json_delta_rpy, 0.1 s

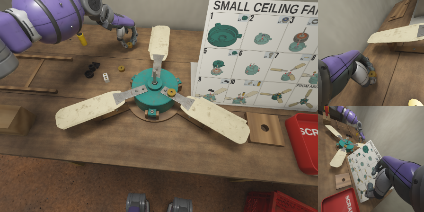R 364 -416 323, 0 -1 -100, 74 67 0, 16, tips 17 25 106, 17 69 108, 6 44 74, -10 40 66. L 678 182 35, 0 0 -100, -79 61 0, 18, tips 15 -31 124, 23 -64 125, 7 -65 125, -10 -43 56. Base. Head 6 61. Camera 159 6 469, 48 5 -88, 10 -100 0

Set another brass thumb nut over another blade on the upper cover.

{"right": {"grip": 0.17}, "left": {"position": {"x": -5.9, "y": -4.5, "z": 17.3}, "rotation": {"roll": 0.0, "pitch": -0.1, "yaw": 0.5}, "grip": 0.03}}
